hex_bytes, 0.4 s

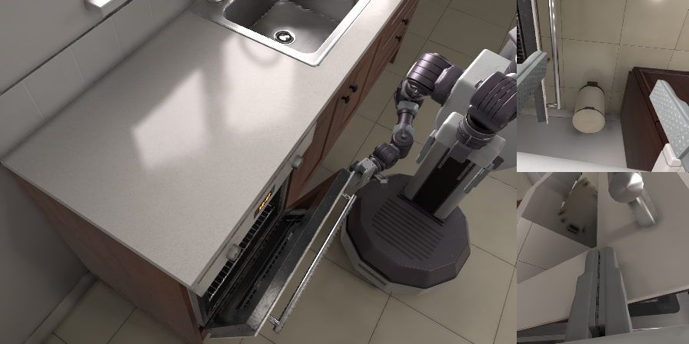R 322 1172 710, -78 7 -62, -5 -100 -6, 0. L 440 732 501, 0 100 0, 76 0 -65, 104. Camera 1823, 4 83 55, 100 -5 0

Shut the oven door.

41691397E810608803FFF8007FC800800800800000
